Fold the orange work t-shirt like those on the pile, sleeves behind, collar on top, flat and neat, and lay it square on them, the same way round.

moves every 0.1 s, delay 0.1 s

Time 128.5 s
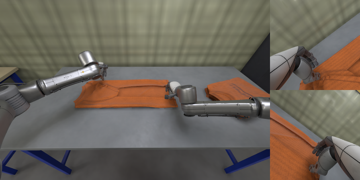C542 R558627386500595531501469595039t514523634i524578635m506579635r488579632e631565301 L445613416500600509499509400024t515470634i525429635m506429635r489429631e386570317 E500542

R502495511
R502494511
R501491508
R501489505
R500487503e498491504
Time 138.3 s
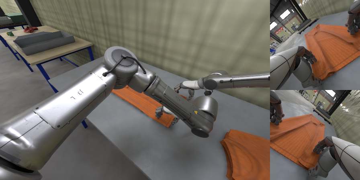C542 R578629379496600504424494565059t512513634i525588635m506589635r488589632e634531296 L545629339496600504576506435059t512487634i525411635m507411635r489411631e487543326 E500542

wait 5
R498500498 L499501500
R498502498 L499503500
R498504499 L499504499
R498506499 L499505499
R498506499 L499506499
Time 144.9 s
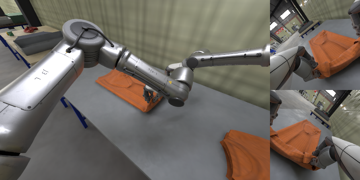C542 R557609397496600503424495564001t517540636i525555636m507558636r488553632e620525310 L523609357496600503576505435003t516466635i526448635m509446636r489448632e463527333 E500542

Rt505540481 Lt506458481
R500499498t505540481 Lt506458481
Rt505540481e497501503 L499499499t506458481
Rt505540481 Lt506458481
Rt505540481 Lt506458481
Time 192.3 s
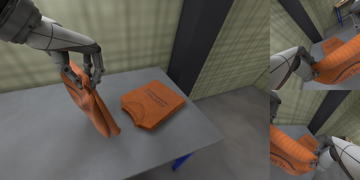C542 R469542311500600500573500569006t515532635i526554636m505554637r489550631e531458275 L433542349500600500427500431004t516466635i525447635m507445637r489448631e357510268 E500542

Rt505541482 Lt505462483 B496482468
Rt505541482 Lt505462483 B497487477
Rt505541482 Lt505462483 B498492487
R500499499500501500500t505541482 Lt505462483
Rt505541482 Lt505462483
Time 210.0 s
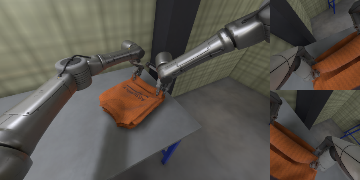C542 R539616377478595480569530566007t515532635i525555636m508554637r489550631e588506323 L504616415479596480431471434004t516466635i526447636m507444637r489448631e446554338 E500542

R501499500503500497500t498488499i500521500m498528501r500531500 L501498500503500497500t498514500i500476501m499476498r500470502
R501499500503500497500t497483500i500521499m499522498r500528500 L501498500503500497500t497519500i499478499r500475500
R501498500503500497500t497482501i498522498m499516498r500514499 L500498499503500497500t497520500i498478497m499486497r500487499
R501498500503500497500t499492500i499511499m499505498r500504500 L501497499503500497500t499508500i499490499m500494499r500496499
R501497500503500497500t500499500i499503500 L500497499503500497500t500501500i500496500
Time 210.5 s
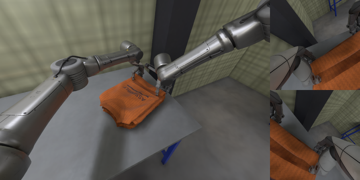C542 R540616378483597485571523567049t513517634i525583635m506582635r488583631e586506323 L504616416483597484429477433049t513483634i525418635m506418635r488418632e441555337 E500542

R500498500502500497500t500502500 L500498499502500497500i500502501
R500498500502500497500t500502500 L500498499502500497500t500498500
R501498500503500497500e502507503 L500498500503500497500i500501500
R501498500503500498500t500501500 L500498500503500497500m500501500
R501498500503500498500e504509503 L501498499502500498500
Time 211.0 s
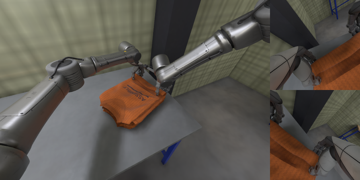C542 R541615379488599489571516568049t513518634i524583636m506583635r489583632e585506323 L505615417488599489428484432048t513482634i525417635m507417635r488417632e437556337 E500542

R501498500502500497500e501507503 L501498499502500498500
R502499500502500497500e498505503 L501498500503500497500
R501498500503500498500 L501498500503500497500
R500498500503500498500 L500498499502500497500
hold
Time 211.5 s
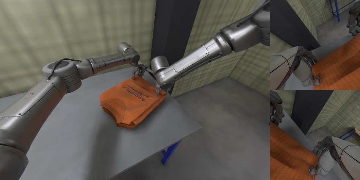C542 R542615379492599493572510569048t513519634i524583636m506583635r489583632e586508324 L506615417493599493428490432048t513481634i525417635m507418635r488417632e434557337 E500542

L499499499
hold
R500499499
L500499498501500500500
hold
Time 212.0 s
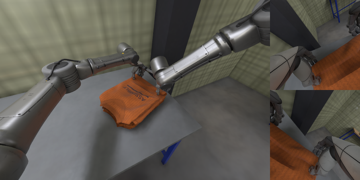C542 R542615380493600494572509569048t513519634i524583636m506583635r489583632e585508324 L506615417494600494428491432048t513481634i525417635m507418635r488417632e433558337 E500542

R501498500501500498500t499496500i501503500m501503500r500504500 L501498500501500499500t499503500i500496500m500496500r500496500
R503496503503500497500t499493500i501507500m501507500r500508500e499506503 L503496502503500497500t499507500i500493500m500492500r500492500
R504492504505500495500t498490500i500510500m500510500r500511500e503509503 L504492503505500495500t498510500i500490500m500489500r500490500
R505488503506501494500t498489500i500511500m500511500r500511500e501505502 L504487503506500494500t498511500i500489500m500489500r500489500
R503480501506500494500t498489500i500511500m500511500r500511500 L503479501506500494500t498511500i500489500m500489500r500489500
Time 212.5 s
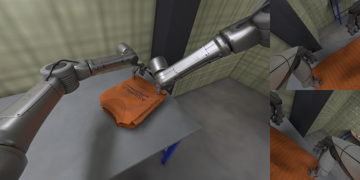C542 R543613381499600499572502569064t512511634i525591636m507591635r489592632e586509324 L508613419499600499427498431064t512489634i525409635m507409635r488408632e432558336 E500542

R500472499t498489500i500511500m500511501r500511500 L500471499t498511500i500489500m500489500r500489499
R498467497501500498500t498489499i500511499m500511500r500511500 L498467497t498511500i500489500m500489500r500489499
R498466496t498489499i500511500m500511500r500511499 L497465496500500499500t498511499m500489500r500490500
R496467493500500500500t499491499i500505500m500509499r500509499 L493467495t499509499i500494500m500491500r500491500e495482501
R492470488i500504500m500506500e500490495 L488470492499500501500i500496500e489481499
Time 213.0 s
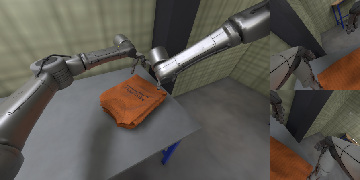C542 R544598381503600503573495569100t509493634i525610635m507609635r489610631e587502320 L508598419504600503428505431098t509507634i525393635m507391635r488391631e427554336 E500542

R488473483499500501500i500501500r500502500e495483490 L482473488i500496499
R485477478 L479478485499500501500
R483479476498500501500i500503499 L475479484499500501500
R483482475 L474481483498500501500
R484485474498500501500 L474484483
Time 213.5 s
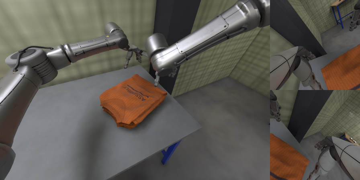C542 R537585371501600502572498569104t509490633i525612635m507613635r489613631e586492315 L498585413502600502428503431104t509510633i525392636m507388635r488387631e416545334 E500542

R484486474 L474486483498501501500
R483486473499500501500 L474486483e476490490
R482487473 L473486482499500501500
R482487472 L473487482
R482489472e485488493 L472489482
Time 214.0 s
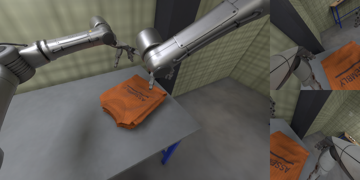C542 R528579358500600501573499569104t509490633i525612635m507613635r489613631e582485311 L484579404500600501427501431104t509510633i525392636m507388635r488387631e401541329 E500542

R482489472e483487492 L472490483
R482490472e480484490 L472490482
R483492473499500500500e480485491 L474491483
R485493475 L476493484
R488495478 L480495487
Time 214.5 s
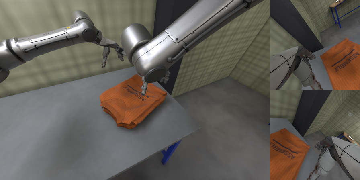C542 R518574344500600501572499569104t509490633i525612635m507613635r489613631e574476306 L470574396500600501427501431104t509510633i525392636m507388635r488387631e388538321 E500542

R491497484 L485497490
R495499490 L491499493
R498499495 L497499496
R501499498
hold
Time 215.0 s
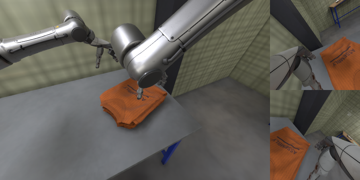C542 R515573338500600500572500569104t509490633i525612635m507613635r489613631e569474305 L463573393500600500427500431104t509510633i525392636m507388635r488387631e381537316 E500542

hold
hold
hold
hold
hold
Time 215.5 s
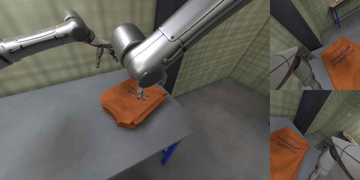C542 R515573338500600500572500569104t509490633i525612635m507613635r489613631e569474304 L463573393500600500427500431104t509510633i525392636m507388635r488387631e381537316 E500542

hold
hold
hold
hold
hold
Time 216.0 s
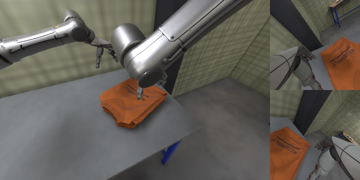C542 R515573338500600500572500569104t509490633i525612635m507613635r489613631e569474304 L463573393500600500427500431104t509510633i525392636m507388635r488387631e381537316 E500542

done
